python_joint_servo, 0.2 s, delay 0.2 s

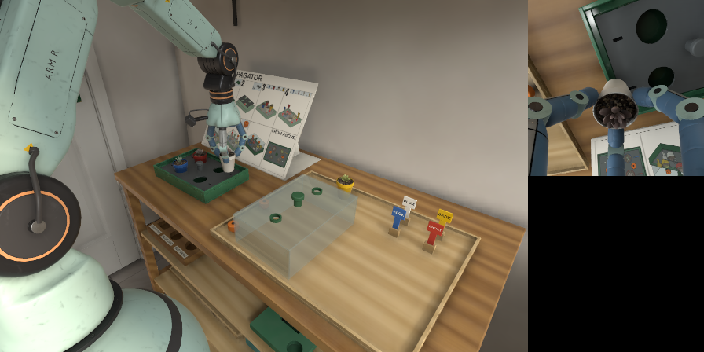R joints 70 28 98 12 51 -34, 157 -478 109, 0 0 -100, 72 -69 0, 40, tips 0 -28 146, 24 14 146, -24 14 146. Torso joints 208. Base. Camera -474 -19 474, 63 -60 -49, -70 -72 -3
arm.servo_j([1.225, 0.482, 1.715, 0.213, 0.899, -0.587])
arm.gripper.move(0.040)
arm.move_thumb(0.000, -0.028, 0.146)
arm.move_index(0.024, 0.014, 0.146)
arm.move_middle(-0.024, 0.014, 0.146)
torso.move(0.208)
base.move(0.000, 0.000, 0.000)

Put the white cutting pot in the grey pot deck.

arm.servo_j([1.082, 0.435, 1.800, 0.215, 0.851, -0.520])
arm.gripper.move(0.025)
arm.move_thumb(0.000, -0.019, 0.143)
arm.move_index(0.013, 0.007, 0.142)
arm.move_middle(-0.013, 0.008, 0.142)
